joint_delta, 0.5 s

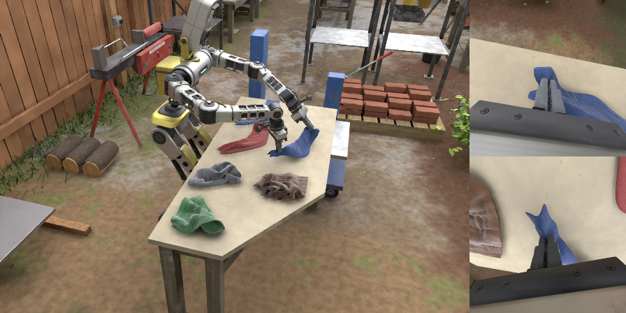R joints 85 39 -87 68 -92 78 -8, 584 -248 838, 14 11 -98, -60 80 0, 3. L joints 82 0 -92 45 49 -56 59, 699 6 840, 68 -1 -73, -2 -100 0, 3. Torso joints 320. Base. Camera 831 -1738 1803, -25 79 -56, 95 30 1

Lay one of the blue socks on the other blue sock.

R550516515627510560609501 L547645528740507390547501
